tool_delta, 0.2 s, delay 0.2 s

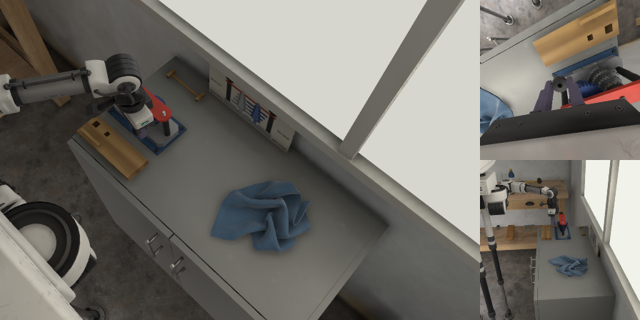R -185 955 544, 0 100 1, -60 -1 80, 27. Base. Camera 1081, 7 90 44, 100 -7 0

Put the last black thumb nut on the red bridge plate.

R468499470500499465473
